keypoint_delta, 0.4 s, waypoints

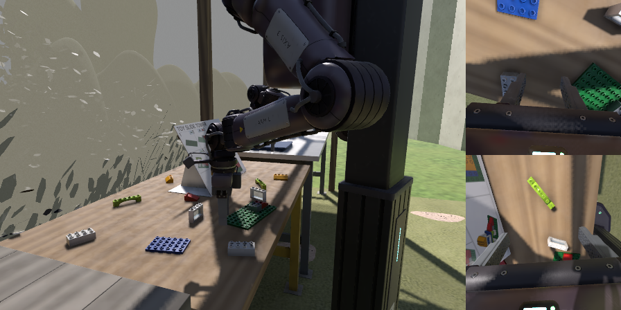R 96 192 1121, 0 100 0, 93 0 -37, 110. L -26 299 705, 0 100 0, 6 0 100, 54. Base. Camera 1106, 0 19 98, 100 1 0

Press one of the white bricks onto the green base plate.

R499500500 L500500500 B424520503
